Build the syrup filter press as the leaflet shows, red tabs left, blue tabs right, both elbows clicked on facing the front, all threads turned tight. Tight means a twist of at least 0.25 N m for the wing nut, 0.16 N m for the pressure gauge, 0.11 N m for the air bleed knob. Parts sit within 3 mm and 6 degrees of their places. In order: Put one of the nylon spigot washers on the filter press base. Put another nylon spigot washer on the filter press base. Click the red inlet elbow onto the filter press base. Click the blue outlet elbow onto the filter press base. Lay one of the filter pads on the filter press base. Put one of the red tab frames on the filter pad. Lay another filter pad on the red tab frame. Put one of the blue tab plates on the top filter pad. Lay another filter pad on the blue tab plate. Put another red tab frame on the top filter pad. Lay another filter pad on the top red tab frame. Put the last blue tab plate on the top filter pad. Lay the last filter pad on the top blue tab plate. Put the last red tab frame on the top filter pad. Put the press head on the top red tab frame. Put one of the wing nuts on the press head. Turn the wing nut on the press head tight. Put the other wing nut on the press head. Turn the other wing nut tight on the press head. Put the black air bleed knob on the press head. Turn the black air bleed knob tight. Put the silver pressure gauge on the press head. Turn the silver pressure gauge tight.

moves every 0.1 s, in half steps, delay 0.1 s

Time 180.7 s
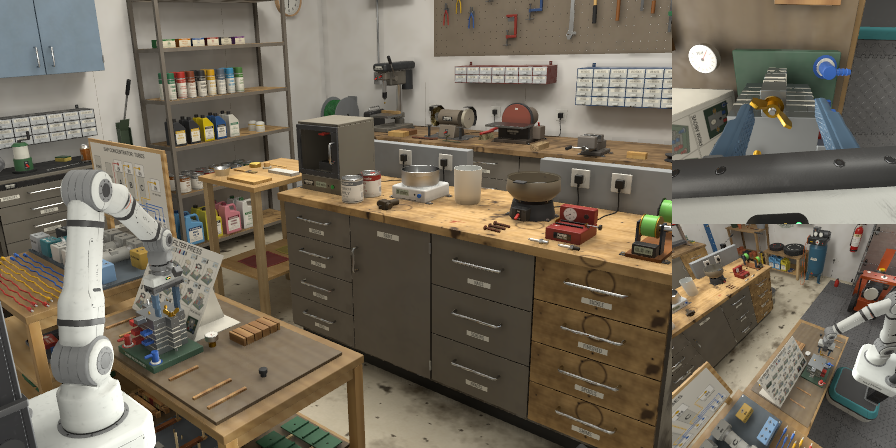C517 R365694678501600501442501419060e350580605

R510502450498446499500
R491502458498446499500
R478502469498446499500
R473504490499446502500
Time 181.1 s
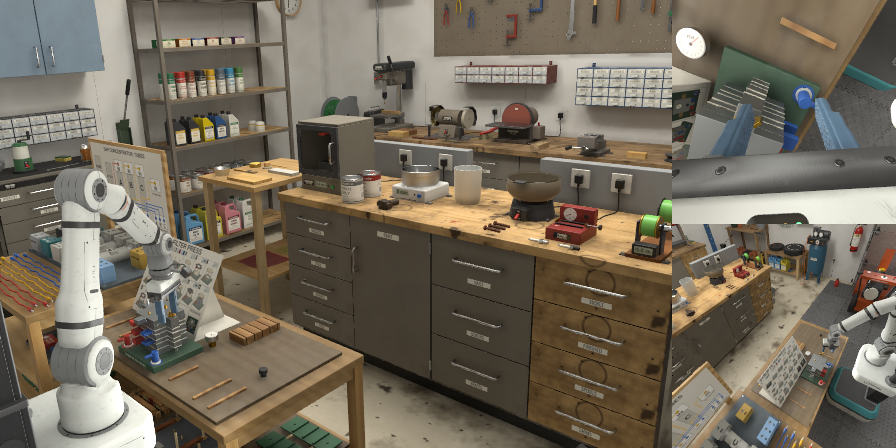C517 R366694668501600501482502402060e349578597

R474504508499446502500
R483504530500446500500
R494502541500446500500
R512502547500446500500
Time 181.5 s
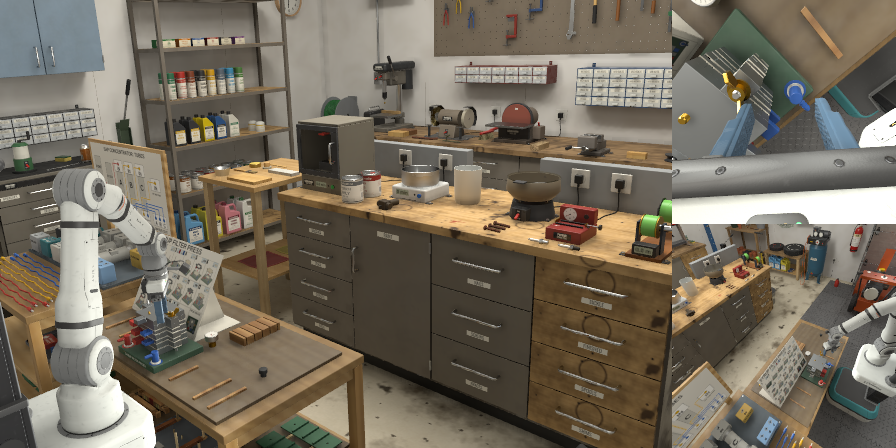C517 R363694672501600501521501402059e349579600

R528502549500446500500
R544502541500446500500
R557502528502446501500
R558502509502446501500
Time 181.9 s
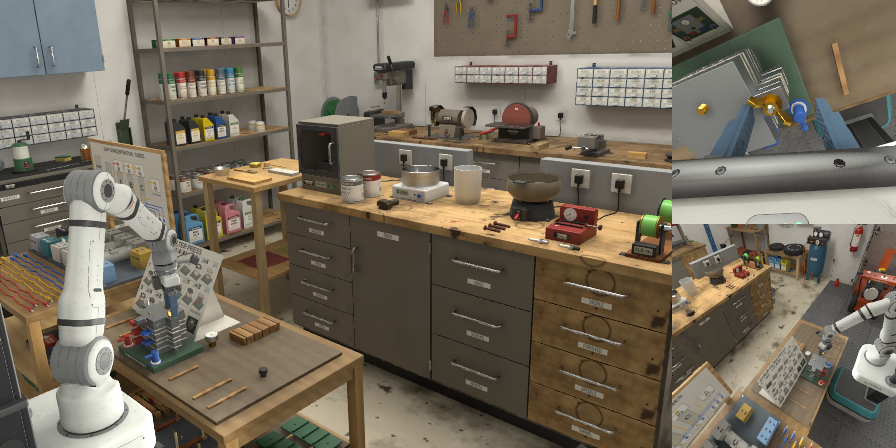C517 R369694680500600500553500415060e351581606

R552502494501446498500
R537504478501446498500
R523504470500446500500
R504502468498446499500
